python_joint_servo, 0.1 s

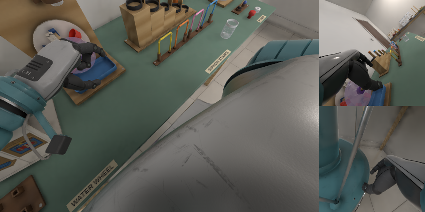R joints -10 19 -24 70 87 -27 -89, 163 -141 319, -23 21 -95, 68 73 0, 26, tips 15 18 124, 15 75 126, 6 44 74. L joints 106 37 -85 138 30 -41 61, 447 -65 920, 29 -53 -79, -30 74 -60, 37, tips 15 -11 125, 15 -83 126, 7 -44 74. Torso joints 112. Base. Head -45 68. Camera 204 -40 1134, 26 -26 -93, -71 -71 0
right.servo_j([-0.179, 0.325, -0.413, 1.226, 1.523, -0.477, -1.547])
right.gripper.move(0.026)
right.move_thumb(0.015, 0.018, 0.124)
right.move_index(0.015, 0.075, 0.126)
right.move_middle(0.006, 0.044, 0.074)
left.servo_j([1.849, 0.650, -1.487, 2.406, 0.523, -0.708, 1.058])
left.gripper.move(0.037)
left.move_thumb(0.015, -0.011, 0.125)
left.move_index(0.015, -0.083, 0.126)
left.move_middle(0.007, -0.044, 0.074)
torso.move(0.112)
base.move(0.000, 0.000, 0.000)
head.move(-0.784, 1.188)

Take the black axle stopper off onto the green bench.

right.servo_j([-0.152, 0.283, -0.393, 1.135, 1.578, -0.491, -1.654])
right.move_thumb(0.015, 0.019, 0.124)
right.move_index(0.015, 0.076, 0.126)
left.move_index(0.016, -0.083, 0.126)
